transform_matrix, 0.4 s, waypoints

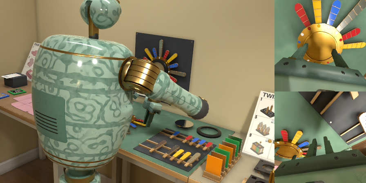R 401 -49 54, -21 14 -97, -52 -85 -2, 24. L 442 143 28, 0 0 -100, -98 20 0, 81. Base. Camera -728 -811 667, 76 56 -31, 60 -80 5
right matrix: 0.827 -0.523 -0.207 0.401 -0.502 -0.852 0.144 -0.049 -0.252 -0.016 -0.968 0.054; gripper: 0.024
left matrix: -0.199 -0.980 0.001 0.442 -0.980 0.199 0.004 0.143 -0.004 0.000 -1.000 0.028; gripper: 0.081
base: 0.000 0.000 0.000

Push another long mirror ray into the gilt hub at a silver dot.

right matrix: 0.937 -0.248 -0.248 0.330 -0.237 -0.969 0.071 -0.129 -0.258 -0.007 -0.966 0.052
left matrix: -0.310 -0.951 0.001 0.442 -0.951 0.310 0.006 0.142 -0.006 0.001 -1.000 0.028; gripper: 0.087
